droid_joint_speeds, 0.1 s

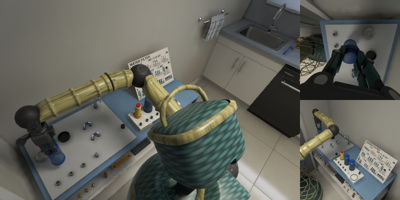R joints 103 -9 91 93 102 88 13, 502 372 213, 0 0 -100, 100 -2 0, 35. Torso joints 553. Camera -1 203 986, 56 -39 -73, -46 -88 11

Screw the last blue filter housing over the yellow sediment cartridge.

[0.05, 0.33, 0.12, 0.26, 0.07, 0.14, -0.73, 0.81, -0.001]
